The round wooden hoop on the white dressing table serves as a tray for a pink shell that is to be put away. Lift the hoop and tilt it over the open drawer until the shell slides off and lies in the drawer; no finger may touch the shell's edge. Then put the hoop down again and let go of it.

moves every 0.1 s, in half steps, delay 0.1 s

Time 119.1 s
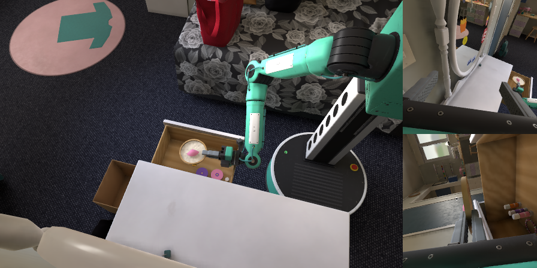C562 R488765369403508523508600498008e553714436 L625622263410540483484506599110e740664260

R485506501498512494500
R494500500499506496500
hold
hold
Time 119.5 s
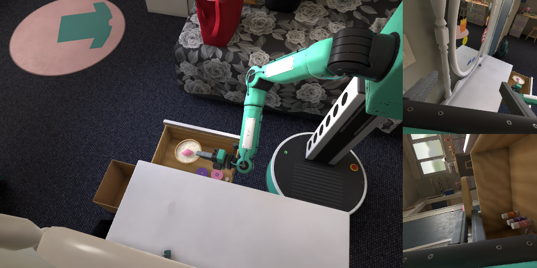C562 R483767370407514533513599495008e553717432 L625622263410540483484506599110e740664260

hold
R501510502497500497500
R501526502492500490500
R496548501487500479500
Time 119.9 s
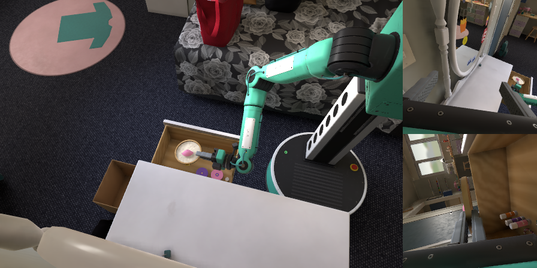C562 R483769370407517533515599494008e553717431 L625622263410540483484506599110e740664260

R492566503484502470500
R491572505484502465500
R489570506484500465500e495498497
R487564506486500465500e487494500
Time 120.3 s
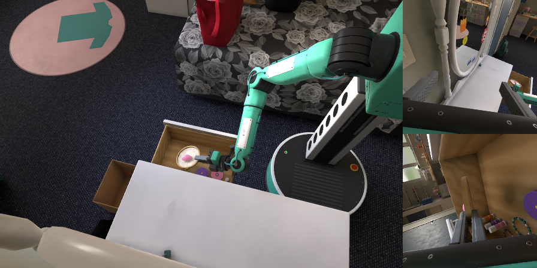C562 R481783370414540531536592483008e555718431 L625622263410540483484506599110e740664260

R487552506487500466500e487494500
R491532505490500476500e490492501
R495512504493500485500e492492503
R498500501497500492500
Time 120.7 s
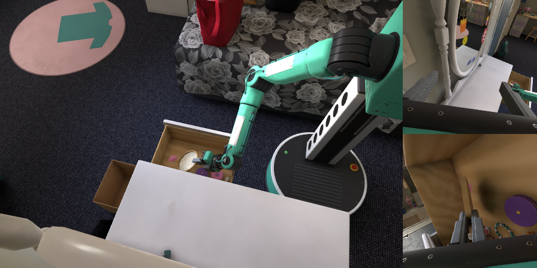C562 R478793371424559527554581475008e553717431 L625622263410540483484506599110e740664259

hold
R503494501501500504500
R506492500504500511500
R510478499506500519500
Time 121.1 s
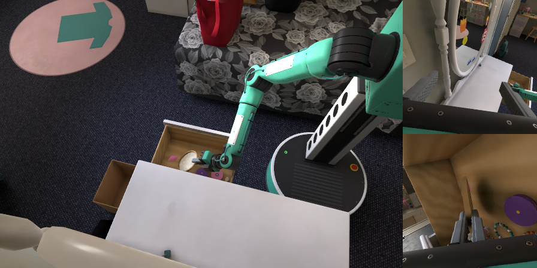C562 R478793371424559527554580475008e552716431 L625622263410540483484506599110e740664260

R514464497508500525500
R514452497509500527500
R514448497509500527500
R510452499510500522500
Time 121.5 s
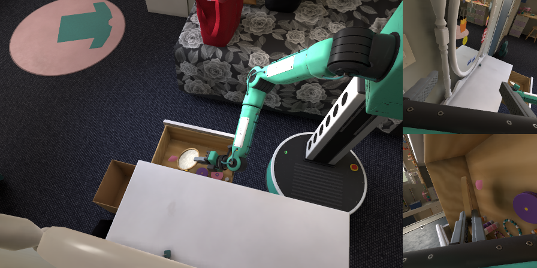C562 R480785370415544530540590480008e554718431 L625622263410540483484506599110e740664260

R508464499508500516500
R504478499506500511500
hold
hold
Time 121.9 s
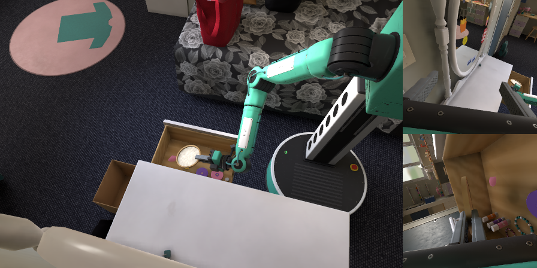C562 R482779370411533532530594485008e555718431 L625622263410540483484506599110e740664260

hold
R505486503502498506500
R509470503506494511500
R515450501509488520500
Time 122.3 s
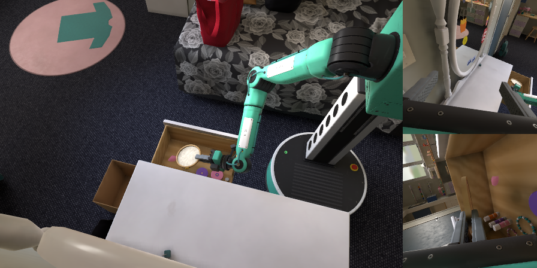C562 R482778370410531532528595486008e555718431 L625622263410540483484506599110e740664260

R523438501511482526500
R533438497512478530500e487474530
R540444493510474528500e484472528
R549456488505470521500
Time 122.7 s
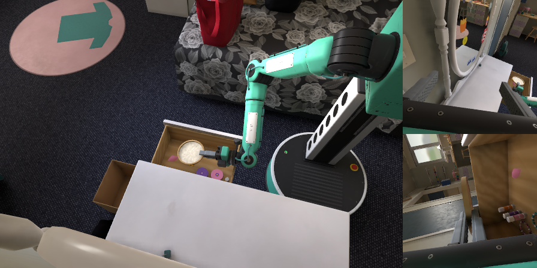C562 R487766369403512520511599497008e553713437 L625622264410540483484506599110e740664260

R559464482503466514500
R566474478500462506500
R569482473501460502500
R570490470499460498500
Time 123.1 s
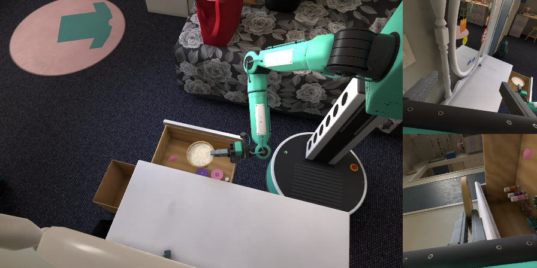C562 R500759365400504494504600500008e551707444 L625622263410540483484506599110e740664260

R571494468499462498500e481472513
R570496464499462498500
R568498463500460500500
R568498463500460500500
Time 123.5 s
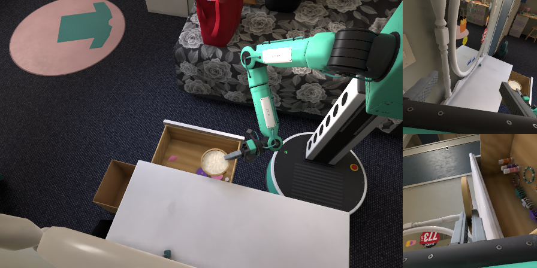C562 R514758357406505466505600501008e547701448 L625622263410540483484506599110e740664260

R566498463500460500500
R563498462500460500500
R561498461500460500500
R556498458499460503500
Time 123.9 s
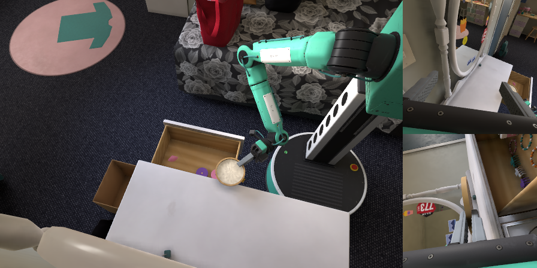C562 R528758349420505441505600503008e544697448 L625622263410540483484506599110e740664260

R552498459499460503500e468488479
R546498461499462503500e465486476
R538498462496462501500
R527502466498462501500
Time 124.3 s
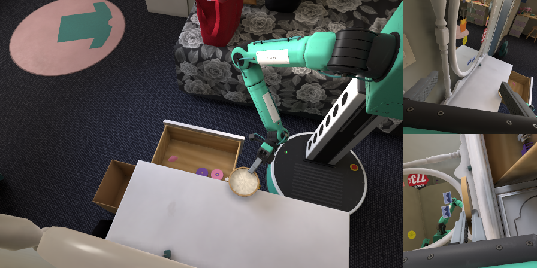C562 R539758340440504420502600503008e537695444 L625622263410540483484506599110e740664260

R515508470502464499500
R502514476506472498500
R496522482509482497500
R497522491509490497500
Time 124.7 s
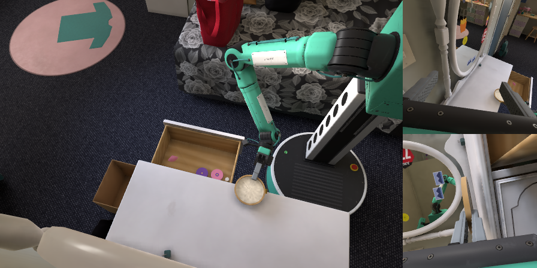C562 R541761334460506409503600505008e530690439 L625622263410540483484506599110e740664260

R499520498506496498540
R501510502502500499540
R503502501502500499540
R503498501500500500540
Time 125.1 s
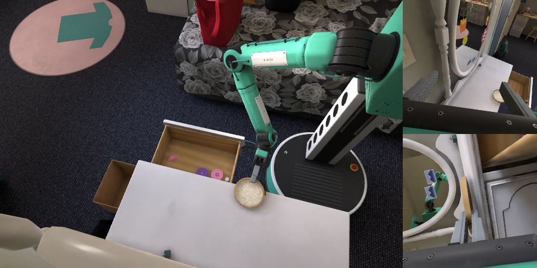C562 R540765333462510408504599509008e529690438 L625622263410540483484506599110e740664260

R500498500500500500540
R502498499500500500540
R503498501500500500523
hold
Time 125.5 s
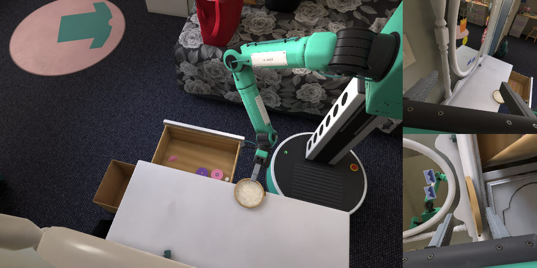C562 R541765333462511408504599510060e529690438 L625622263410540483484506599110e741664260

hold
hold
R506498513508502497500
R511498521517502494500
R511492526525500492500
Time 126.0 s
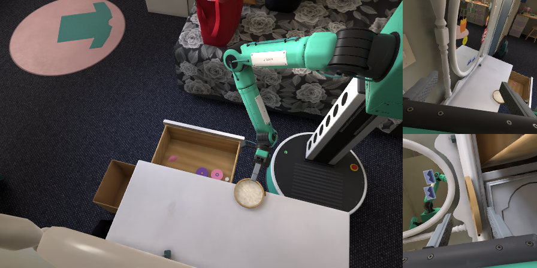C562 R541765334462513408505599512060e529689438 L625622263410540483484506599110e740664260

R509484520528500489500
R505476509530500488500
R501474497530500488500
R500476494524500490500
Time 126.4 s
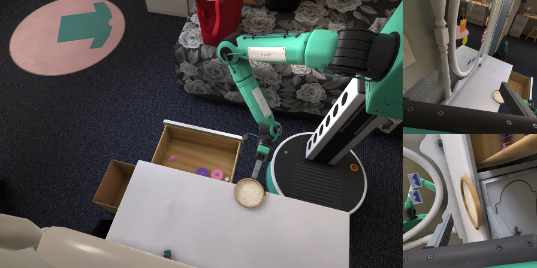C562 R542762338464533413513594531060e522678438 L625622264410540483484506599110e740664260

R501486496517500494500
R497492492509500497500
R495496485
R490496472
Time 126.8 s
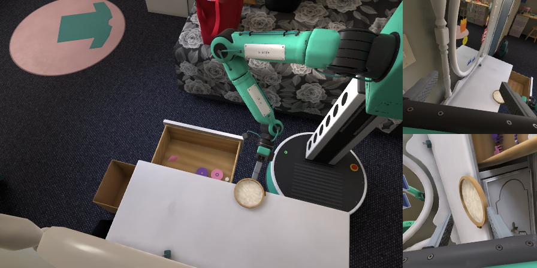C562 R542759336466547418518588543060e516671433 L625622263410540483484506599110e740664260

R484498459
R478498446
R476498441
R477496442
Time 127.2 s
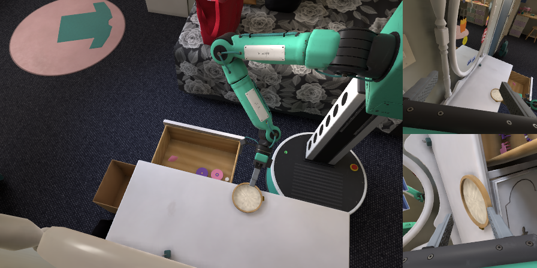C562 R538759327466547418518588543060e516674431 L625622263410540483484506599110e741664260

R481496449
R486498465
R493498479
R497498491
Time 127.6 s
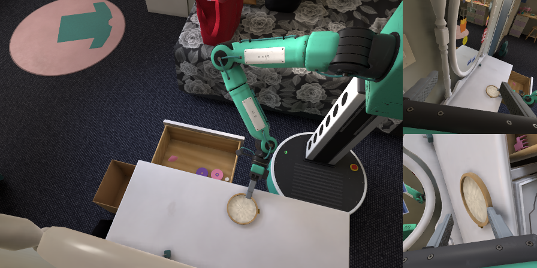C562 R534759317466547418518588543060e516679428 L625622263410540483484506599110e740664260

hold
hold
hold
R508488516
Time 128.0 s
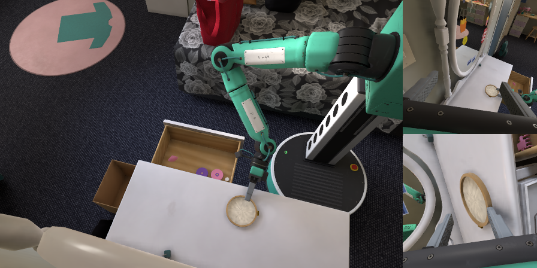C562 R533759315466547418518588543060e516679427 L625622263410540483484506599110e741664260

R515478533
R523462549e480448503
R525446557501500502540e471428495
R525436555501500502540e465414482
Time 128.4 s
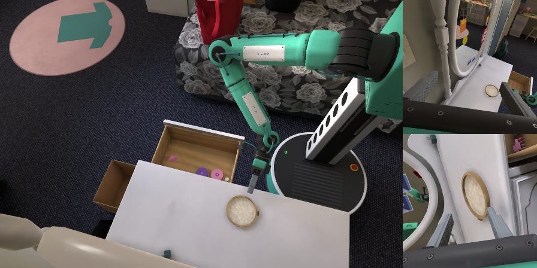C562 R536753323466547418518588543060e514673428 L625622264410540483484506599110e741664260

R522428546498500501540
R516424535498500501540
R513426525500500500540
R507440515500500500540
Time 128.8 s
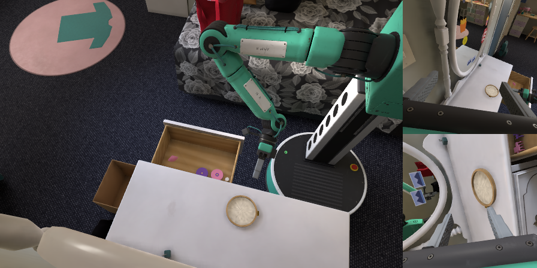C562 R540738332466547418518588543061e506653421 L625622263410540483484506599110e741664260

R504460505500502500539
R501480502
hold
hold
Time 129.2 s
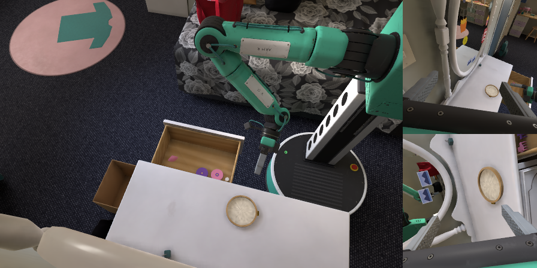C562 R541732333466547419518588543110e502641411 L625622263410540483484506599110e740664260

hold
hold
R503496501
hold
hold
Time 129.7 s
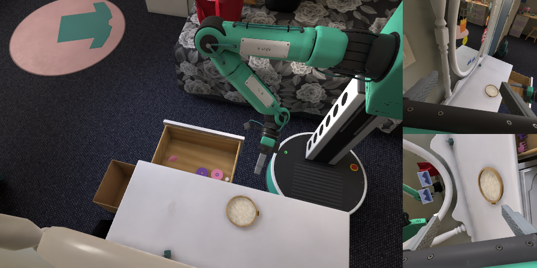C562 R541732333466547419518588543110e502641411 L625622263410540483484506599110e741664260

hold
hold
hold
hold
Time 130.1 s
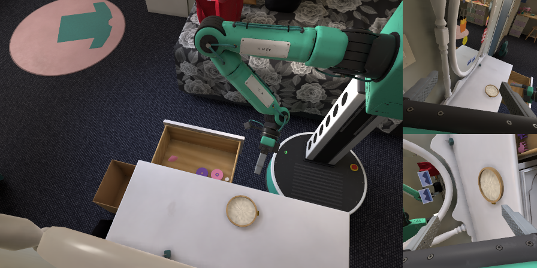C562 R541731333466547419518588543110e502640411 L625622263410540483484506599110e741664260

hold
hold
hold
hold
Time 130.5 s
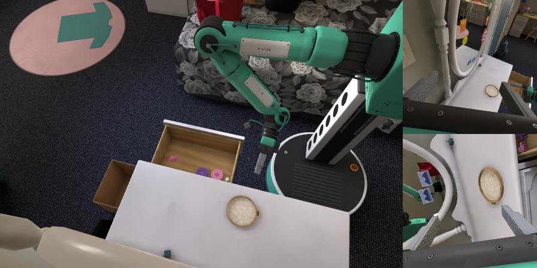C562 R541731333466547419518588543110e502640411 L625622263410540483484506599110e741664260

done
